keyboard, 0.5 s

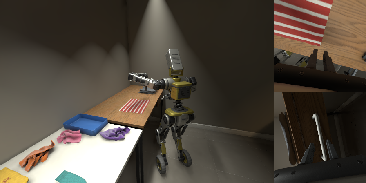R 453 681 1839, -73 36 58, 35 93 -12, 35. L 111 449 1539, 8 100 -2, 27 0 96, 18. Base. Camera 1430, -1 29 96, 100 3 0

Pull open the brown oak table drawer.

R> a25 f14 w20
